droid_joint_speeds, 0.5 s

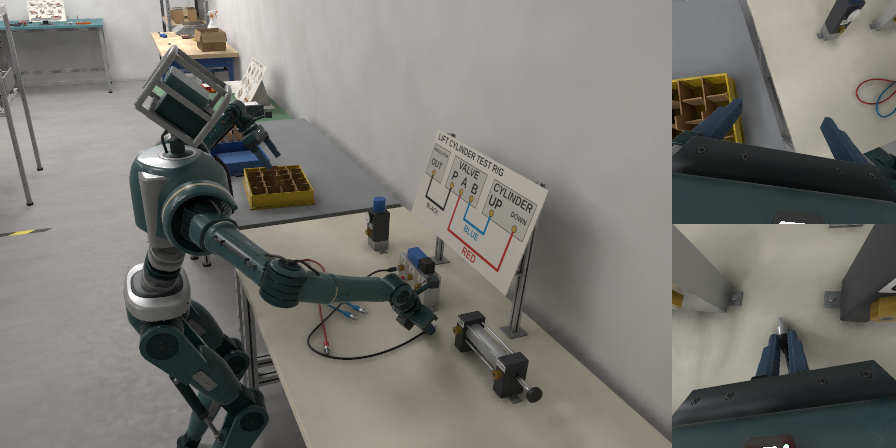R joints 77 70 -97 83 -88 33 -7, 571 -431 16, 59 18 -79, 29 -96 0, 13. L joints 2 64 36 129 -91 99 2, 369 359 233, 52 -28 -80, -48 -88 -1, 110. Torso joints 386. Base. Camera -82 -1496 907, 31 84 -44, 94 -34 1

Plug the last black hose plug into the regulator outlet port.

[0.00, 0.40, 0.10, 0.18, 0.21, 0.10, -0.30, 1.00, 0.00, -0.01, 0.01, 0.00, 0.00, 0.01, 0.00, 0.00, 0.000, 0.000, 0.000, 0.000]
